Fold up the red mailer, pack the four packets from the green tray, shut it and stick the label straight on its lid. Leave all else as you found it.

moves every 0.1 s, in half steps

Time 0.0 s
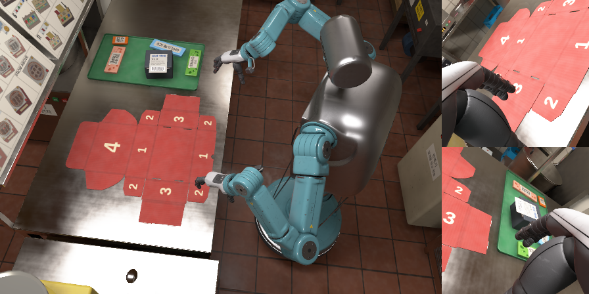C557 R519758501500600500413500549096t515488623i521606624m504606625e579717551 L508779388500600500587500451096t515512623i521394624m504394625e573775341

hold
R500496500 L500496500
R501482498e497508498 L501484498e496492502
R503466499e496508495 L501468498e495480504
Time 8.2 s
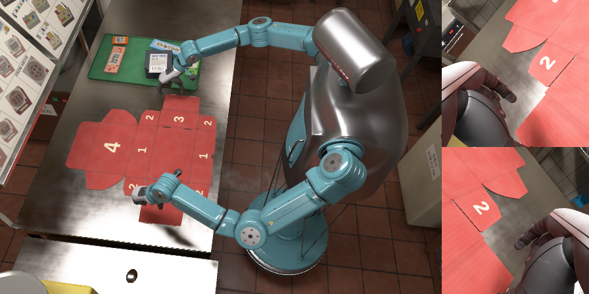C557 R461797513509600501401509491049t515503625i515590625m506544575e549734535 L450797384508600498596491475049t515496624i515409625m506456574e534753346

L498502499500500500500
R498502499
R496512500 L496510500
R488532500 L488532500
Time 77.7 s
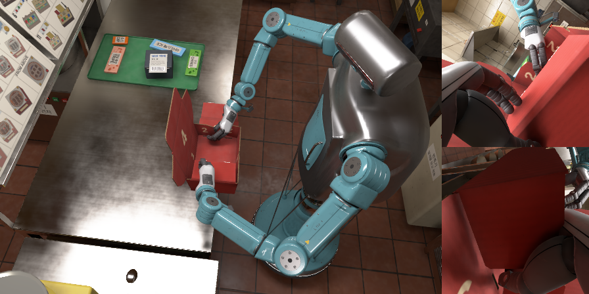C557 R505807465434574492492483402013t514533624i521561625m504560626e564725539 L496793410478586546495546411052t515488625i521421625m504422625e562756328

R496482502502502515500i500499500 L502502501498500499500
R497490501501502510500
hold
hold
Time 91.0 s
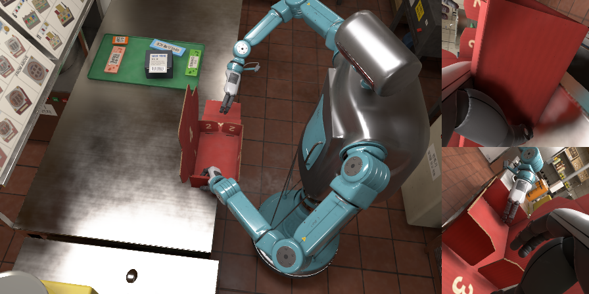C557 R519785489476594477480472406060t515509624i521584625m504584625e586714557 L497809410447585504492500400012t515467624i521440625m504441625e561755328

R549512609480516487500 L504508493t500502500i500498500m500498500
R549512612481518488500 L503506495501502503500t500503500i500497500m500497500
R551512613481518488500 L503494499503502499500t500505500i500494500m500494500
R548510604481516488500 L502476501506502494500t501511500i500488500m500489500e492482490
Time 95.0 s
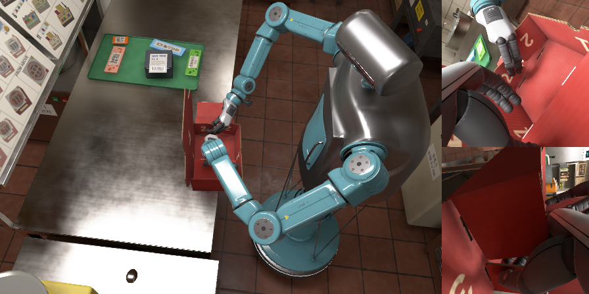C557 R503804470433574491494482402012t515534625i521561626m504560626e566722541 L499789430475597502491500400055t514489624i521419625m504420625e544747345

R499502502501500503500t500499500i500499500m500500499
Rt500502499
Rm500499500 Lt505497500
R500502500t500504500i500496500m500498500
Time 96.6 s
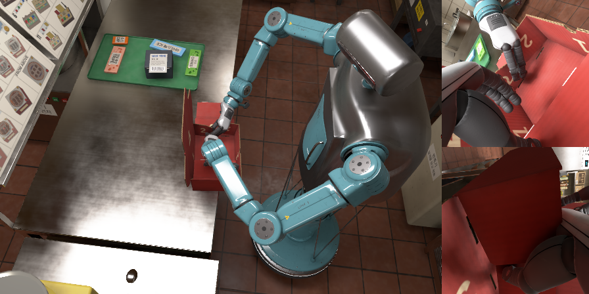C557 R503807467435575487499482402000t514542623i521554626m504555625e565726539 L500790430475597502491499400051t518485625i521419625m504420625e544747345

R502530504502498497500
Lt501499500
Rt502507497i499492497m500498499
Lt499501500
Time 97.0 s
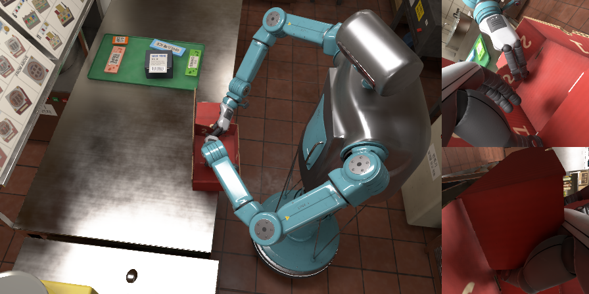C557 R503808467437577487500483402000t514540623i521553626m504554625e563725538 L500790429475597502491500400049t519483625i521419625m504420625e544747345

Lt498502499
Lt498503499
Lt497503500
hold
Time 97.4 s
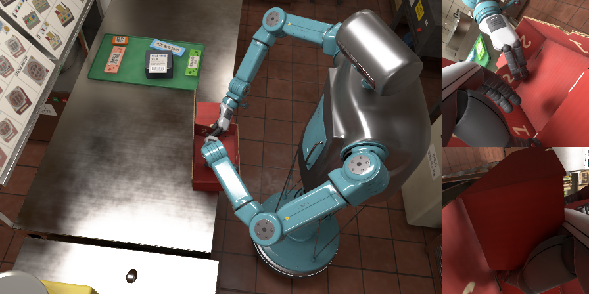C557 R503808467437577487500483402000t514540623i521553626m504554624e563725538 L500790429475597502491500400052t517486624i521419625m504420625e544747345

Rt502508498 Lt498502500m500499500
R502516504t502514495i499489495m500496498 L499482494504496498500t499504500i500496500m500496500
R502510504t503515495i499488495 L497456486508492495500t499504500
R501506503 L497440479509490494500
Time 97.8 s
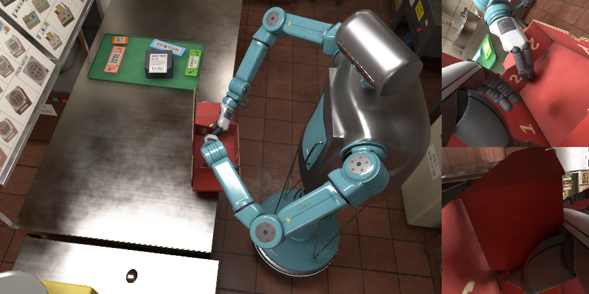C557 R503808467437577487500483401000t514541623i522553625m504554624e563725538 L499784427477597505495504400059t515490624i521416625m504416625e545746342

R501502503 L497440475509490494500
R501500503 L497452453512492496500
L496468421518494497500
L495482397523498498500
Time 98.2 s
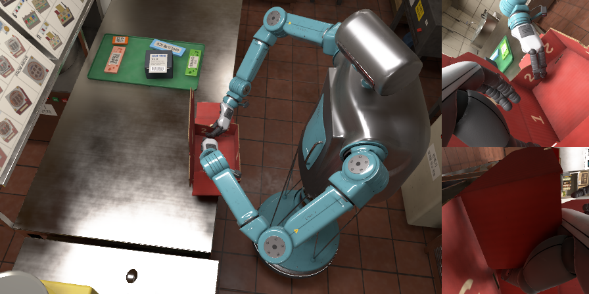C557 R503807467436576487500483401000t514541623i522553625m504554625e564725539 L499775415479597514501515401060t515490624i521416625m504416625e548743332

L494490387526500500500
L495504388529500499500
L497520389532500499500
L498534392533500500500
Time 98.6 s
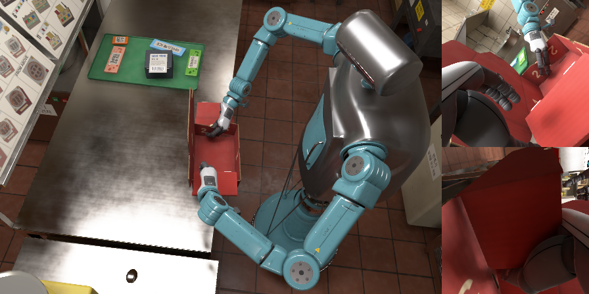C557 R503807467436576487500483401000t514541623i522553625m504555625e564725539 L498777392479591535501536407060t515490624i521416625m504416625e563743316

L498542392533500500500
L499532423523500501500
L499514468511500502500
L499502497
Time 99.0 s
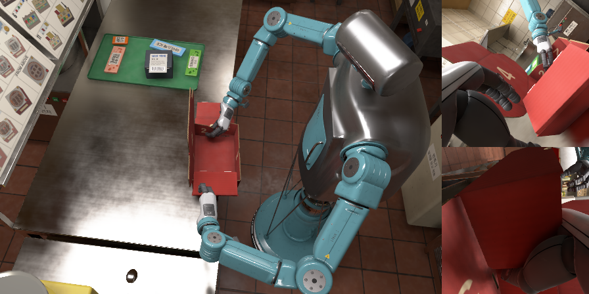C557 R503807467436575487500483401000t514541623i522553625m504555625e564725539 L498781380478585548501549413060t515490624i521416625m504416625e572746312

hold
hold
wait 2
L502500501
L503500502
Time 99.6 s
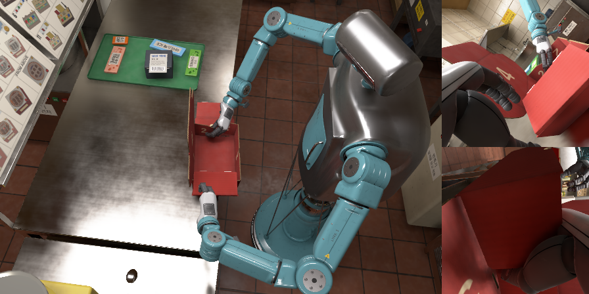C557 R503807467436575487500483401000t514541623i522553625m504555625e564725539 L498781380478585547500549413060t515490624i521416625m504416625e572746312

hold
hold
L499534516519500500500
L502566534538498500500
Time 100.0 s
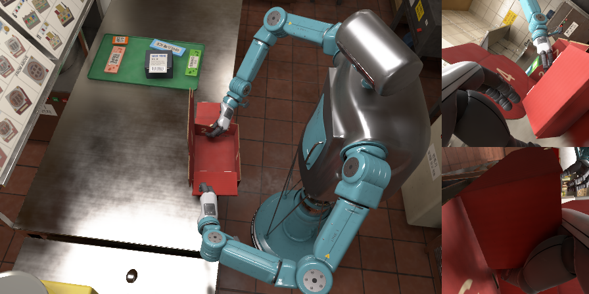C557 R503807467436575487500483401000t514541623i522553625m504555625e564725539 L498783381478583551500553415060t515490624i521416625m504416625e572749314

L504578543547496501500
L501566543543496504500e505566570
L500538548534496503500
L501508550523498501500
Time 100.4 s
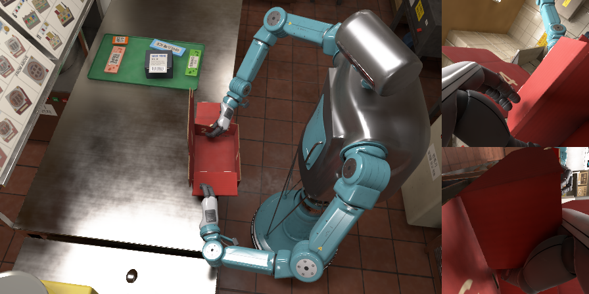C557 R503807467436576487500483401000t514541623i522553625m504555625e565725539 L499796391475563573501576435060t515490624i521416625m504416625e573763328

L501488550506500499500
L500482548488500500500
L499484547474500500500
Rt502515494m501495498 L499488547464500501500
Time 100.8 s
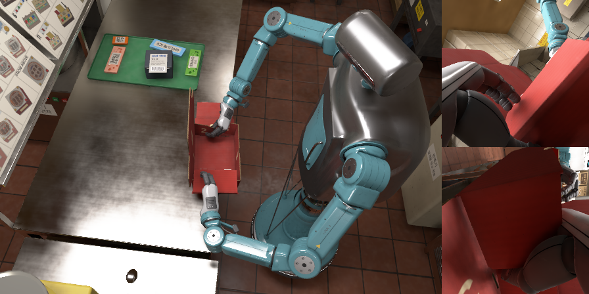C557 R503807467436575487500483401000t514541623i522553625m504555625e565725539 L499793402476567570501572431060t515491624i521416625m504416625e573763329

L499492547458500499500e467460474
R502506501 L499496542458500499500e457454478
R502508501 L499500535462500500500
R502512501 L499502528468500498500
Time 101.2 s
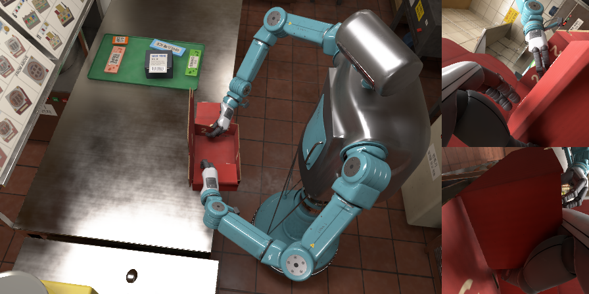C557 R503807467436575487500483402000t514541623i522553625m504554625e564725539 L499793410476585547501549413061t515491624i521416625m504416625e565755325

R503518499 L498504518474500500500
R503522499 L498506511478500500500
R502522501 L498504503487500499500
L499502502t501498500
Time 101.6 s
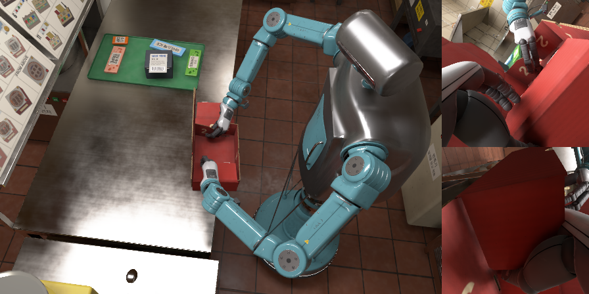C557 R503808467437576487500482402000t514541623i522553626m504554625e564725538 L499794411476591533502534406061t515492624i521416625m504416625e560751325

hold
hold
L498504503490502501500i500506500m500505500
L498508506479502499500t500499500
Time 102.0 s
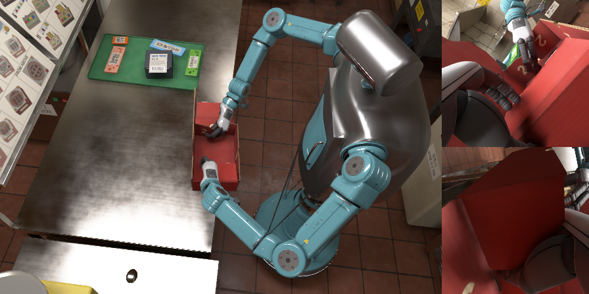C557 R503808467437576487500483402000t514541623i522554626m504554625e563725538 L499794411476592530501532405060t515491624i521416625m504417625e559750325

L497512508474500500500
L497514505474500500500t500493500m500501500
L498514503474500500500t501479498i500509499m500504499
L496516502474500500500t502467494i500516498m500508498
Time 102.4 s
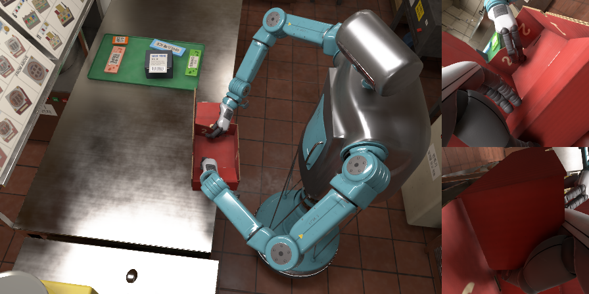C557 R503808467437576487500483402000t514541623i522554626m504554625e563725538 L499797412476596512501513401051t515487624i521422625m504421625e554748328

L498518503481500500500t503467493i500519497m500509498
L500520504488500500500t503474494i500516497m500510499
L502522508491502499500t503488498i500508499
L502526511494502498500t502496500i500500501m500502501
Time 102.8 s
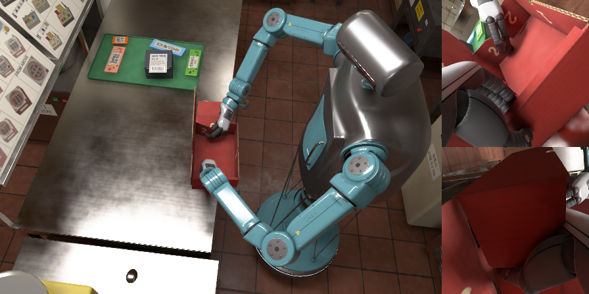C557 R503808467436576487500483402000t514541623i522554626m504554624e564725538 L498800410476597501501501400021t514471622i521438623m504432623e552747331

Lt502499500i500495501m500498501
Lt502501500i500493501m500497501
L501506506t502501501i500494501m500497501
Lt502501501i500496501
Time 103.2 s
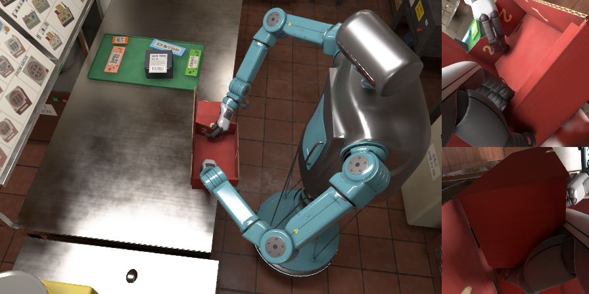C557 R503808467436576487500482402000t515541623i522554626m504554624e564725538 L498802411476597500501500400030t515476623i521432624m504430624e551748332

Lt502502501i500497501m500498501
Lt501502500
Lt501498500i500502500m500502500
L498510499497500501500t501488498i500509499m500505499
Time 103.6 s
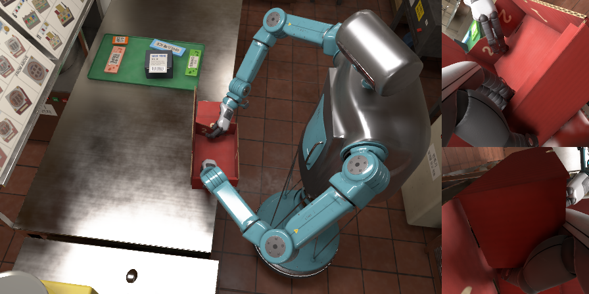C557 R503808467436576487500482402000t515541623i522554626m504554624e564725538 L499802412476597500501500400035t516479624i521429625m504429625e551748332

L499520497493500500500t501476494i500516497m500509498
L499526497491500499500t503467488i499520493m500511496
L498528499491500499500i499515494
L501524503494500498500t504473489i499511496m501507498
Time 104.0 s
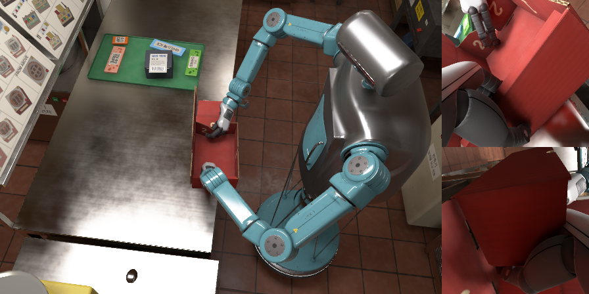C557 R503808467436576487500483402000t515541623i522555626m504553624e564725538 L498806409476597494501494400006t515464621i520445621m504440622e551748333

L502516504494500498500t503479492i500509497
L501516503
L500518500497502498500m500502500
L501518498
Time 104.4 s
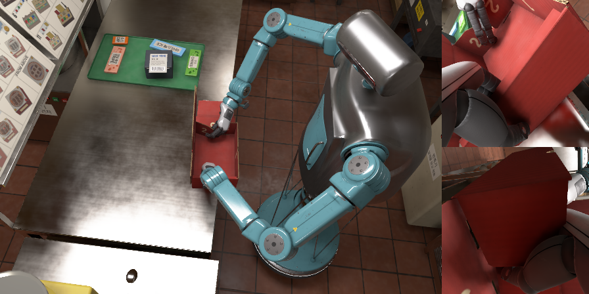C557 R503808467436576487500482402000t515541623i522555626m504553624e564726538 L498806409476597492501492400004t515463621i521444622m505443622e550748334

L500518496504500498500
L500518493513500499500t504477491i499512496m500504499
L502518489518500497500t504476491i499514496m500505499
L500520488520502498500i500515495
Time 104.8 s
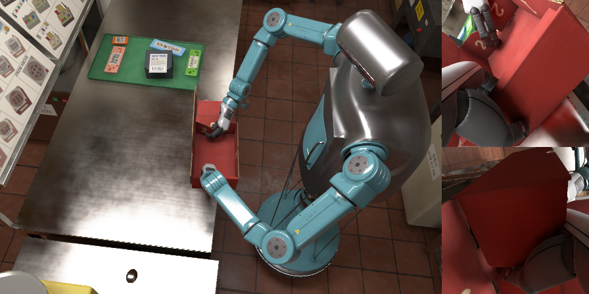C557 R503808467436576487500482402000t515541623i522554626m504553624e564726538 L498806409476597500501500400004t514461621i520443623m505442623e553749331

L499520487522500500500m500507498
L500520486522500500500
L500522486521500497500
L501522484521500497500
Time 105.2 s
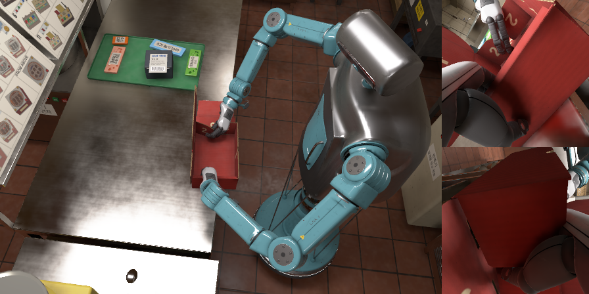C557 R503808467436576487500482402000t515541623i522554626m504553624e564726538 L498806408476596517501517402003t515458621i523441624m504440625e557751328

L501520484520500498500
L500520486514500500500t504482491i497519491m500511494e516510494
hold
hold
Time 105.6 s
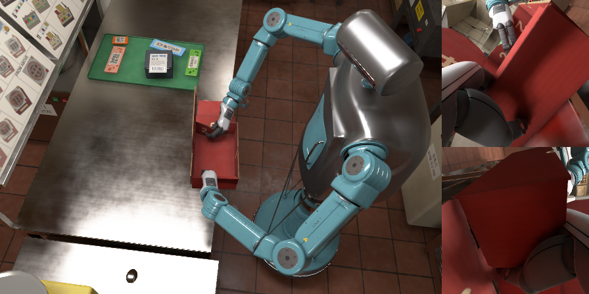C557 R503808467436576487500482402000t515541623i522554626m504553624e564726538 L498806408476593527501528404003t514457620i521440624m504439625e560752327

L499518487
hold
R502516501t502511496i498488495m500498499 L499516490t504487495i500516494m501509496
R503510499t501508497i499490496m500499499 L499510494t503494498i501511496m501507497
R501506498501502503500t501506498i499492497 L498506499500502500500t503499500i501508497m500505498
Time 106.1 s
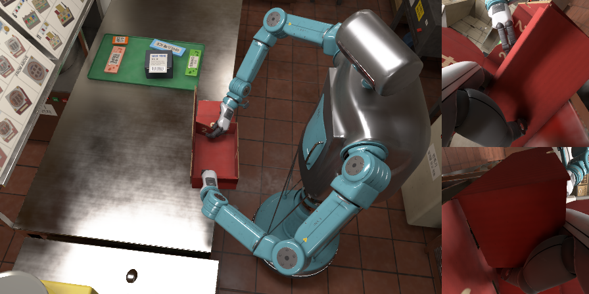C557 R503808467436576487499483402000t515541623i521555626m504554624e564726538 L498806408476593526501527404004t514458620i521440624m505439625e560752326

R503504499501506503500t501504499i500493498m500499500 L489506502500506500500t502502501i500506498m500504498
R504504500499510502500t501504499i499494498m500500501 L479508503501512498500t502504502i500504499m500503499
R506506499499512502500t500503499 L473506504501514498500t501504502i500502500
R506506502499512502500i500495498e493492496 L476506504499512502500i500501500m500501500
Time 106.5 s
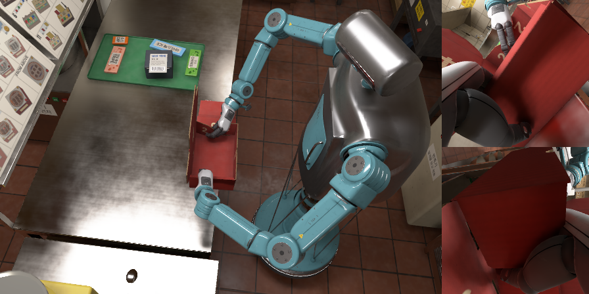C557 R503808467435576491492482402000t514540623i521554626m504554625e565727539 L495806409479594528493527404008t515464623i521442624m504440624e557753331

R506506502502510501500t500503499i500496498m500500499 L480504506495510508500t500499500
R506506502502508501500 L486502508489506514500t499499500
Rt501502500 L491502506480502520500t499499500
Ri500497499 L495502508477500525500i500500501
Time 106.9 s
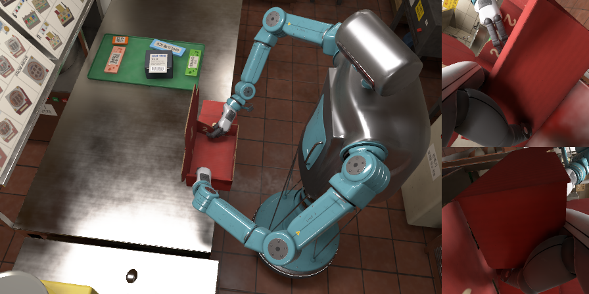C557 R504808468435575495488483402000t514539624i521554625m504555625e564725538 L492807410469593519487516402009t515465623i521441624m504440624e554751333

L498504511476498527500
L499504509479498529500
L501508506488498530500m500501501
L502512504496500526500
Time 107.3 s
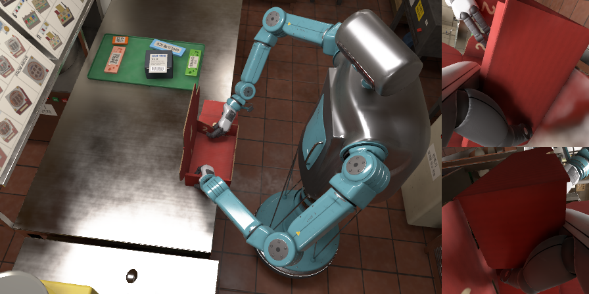C557 R504808468435575495488483402001t514539624i522555626m504555624e563724538 L491807411450586507487501401010t515466624i521441626m504440625e554750331

L502518501m500501500
Rt501503499 L500518500
L501516498500500500500
hold
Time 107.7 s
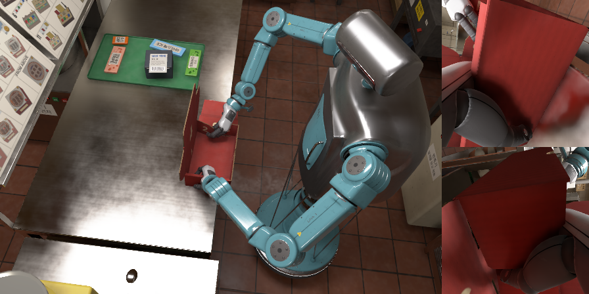C557 R504808468434575495488483402001t514539624i522554626m504554624e563724538 L491808411447584507487501401011t514467624i521441625m504441625e556751331

hold
hold
R502506501500500500500t501502499i500498499 Lm500500501
R502504501499500497500t500501500i500499500 L501514498m500499501
Rt500499500i500501500m500501500 Lm500501500
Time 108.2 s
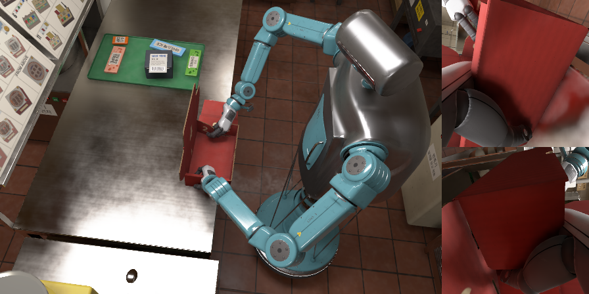C557 R504808468436576495487483402001t514538624i522555626m504554624e563724538 L491808411447584507487501401011t514467624i521441625m504440625e556751331

R502502501499502497500t500498500i500502500m500502500 L502516497m500501499
R499500502t500498500i500503500m500503500
R499498502499500497500t500497500i500503500m500504500
R500486504498500492500t501492500i500509500m500508500
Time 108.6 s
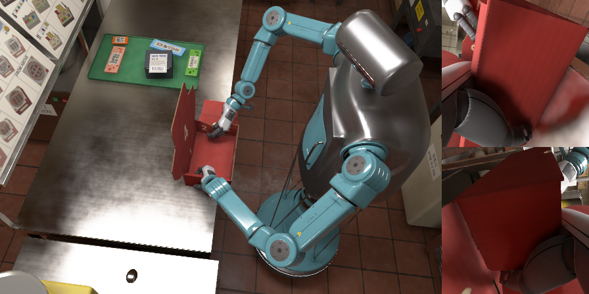C557 R504808468437578495486483402007t514535624i522558626m504558624e563723538 L491808411447585507487501401011t514467624i521441625m504441625e556752331

R503470507497498486500t501487501i500513500m500513501 L502516497
R508448510496496476500t501483501i500517500m500515501 L503522495
R512426515494494465500t501481500i500518500m500518501 L503528495
R515404524490492456500t500484500i499515500m500516500 L503534492t502497500i500502499
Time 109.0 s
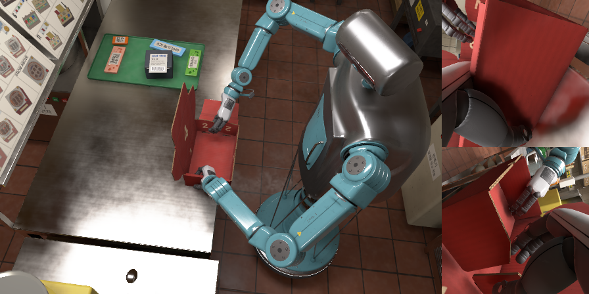C557 R507795471454588490486482403045t515517625i522577626m504576626e565714542 L491809411447585507488501401011t513467624i521441625m504441625e556752331

R517398530487490454500 L503538492
R509432523489494469500t500495500 L503540492
R501474510 L503536492
L503524492
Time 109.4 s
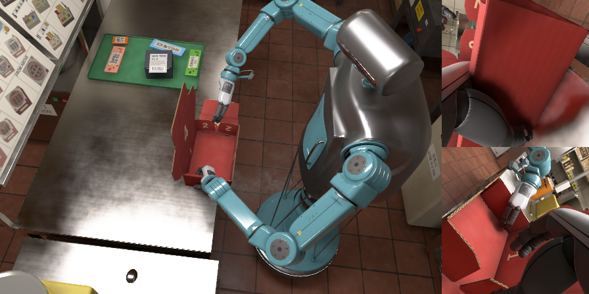C557 R510783474471594484486479403059t515510625i521584626m504584625e571709548 L492809411449585507488501401011t513468624i521442625m504441625e556752331

R497502498501500498500 L502512494
L502508497
R498500499
Lt501496499i500502500m500501500
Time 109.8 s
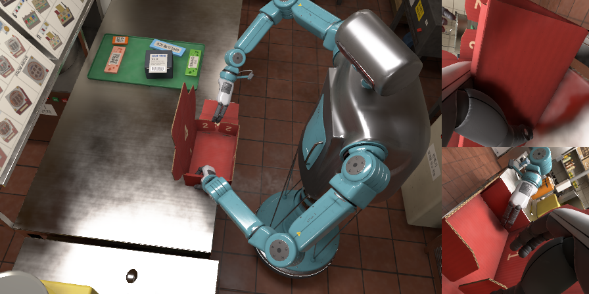C557 R510784474471594484485479403059t515510625i521584626m504584625e571709548 L492809411448585507487500401011t514467625i521441625m504441625e556752331

hold
hold
L503508495500502507500t501495498i500502499
L503508495501502513500t501494498i500503499m500502500
L503512495
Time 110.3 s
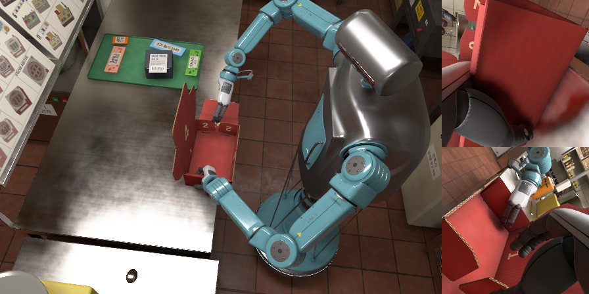C557 R509784474471594484485479403059t515510625i521584626m504584625e571709548 L492808411445583507487500401011t515467624i521442625m504442625e557752330

L502518494500500507500t500494499
L502526494
L502530494
L503532492t501494498
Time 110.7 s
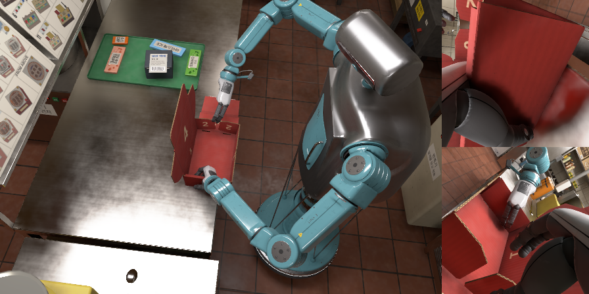C557 R510784474471594484485479403059t515510625i521584626m504584625e571709548 L492809411444582507488500401010t514467625i522443625m504443625e557752330

L503538492
L503538492500502504500
hold
hold
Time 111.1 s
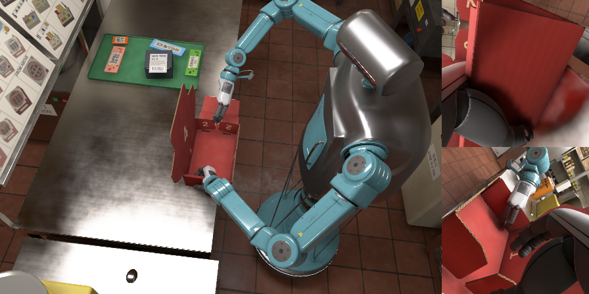C557 R510784474471594484485479403059t515510625i521584626m504584625e571709548 L492809411444583508488501401010t514468624i521443625m504443625e557752330

L503538492t501491498i500503499
L503540495t502485496i499507498m500503499
L503540495t503478493i499511496m500505498
L503540495t503477492m500505497
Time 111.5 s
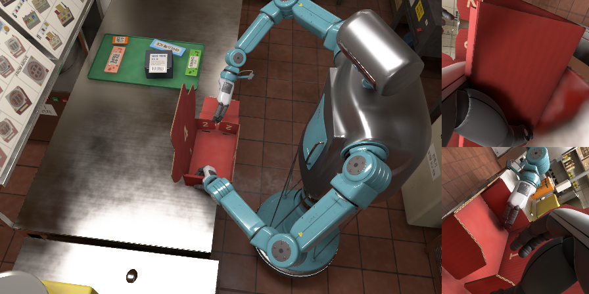C557 R510784474471594484486479403059t515510625i521584626m504584625e571709548 L492809411444583507488500401008t514467624i521445624m504444625e557753331

L502540497i499511496
hold
L503540495
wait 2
L503542495t503481494i500508497m500503499
L503544495t503483495i500506497m500502499
Lt503485496i500505498m500501500
Lt503487496i500504498
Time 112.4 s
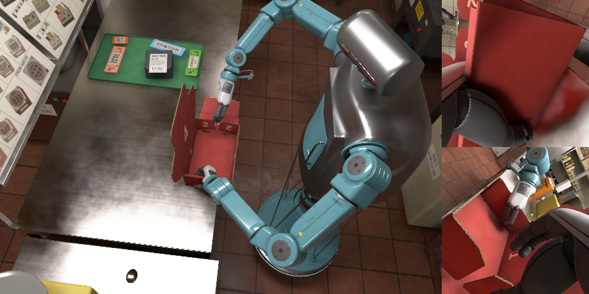C557 R510783474471594484486479403059t515510625i521584626m504584625e571709548 L492809412445583507488500401009t514468625i520445624m504445624e557753331

L503536495501502503500m500501500
L502526494t502488497i500503499
L500516496502504501500
L500508496501504498500t503489497m500501499
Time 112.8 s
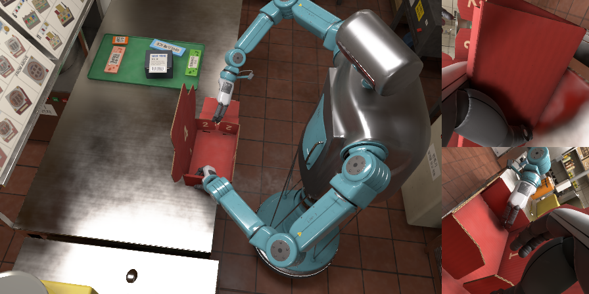C557 R510784474471594484485479403059t515510625i521584626m504584625e571709548 L492809411446584507487500401009t513468624i520444625m504444625e556752331

hold
L501508498t502491498
hold
hold
